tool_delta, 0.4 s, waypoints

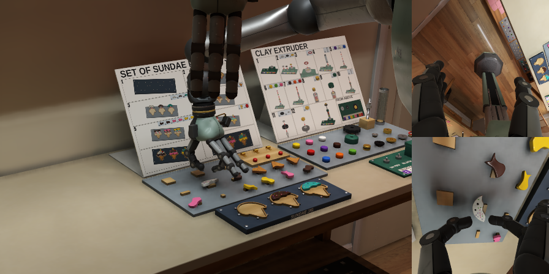R 31 717 1625, 10 98 -16, 78 -18 -59, 27, tips 0 -23 129, 23 101 130, 0 21 130, -23 102 129. L 23 258 935, 0 100 0, 4 0 100, 126, tips 0 76 145, 23 -74 147, 0 -74 147, -23 -74 147. Base. Camera 765, 1 36 93, 100 -4 0

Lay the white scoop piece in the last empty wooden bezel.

R503494533500500500499t500500500i500501499m500500500r500500500 L499500500500500500500 B500500500
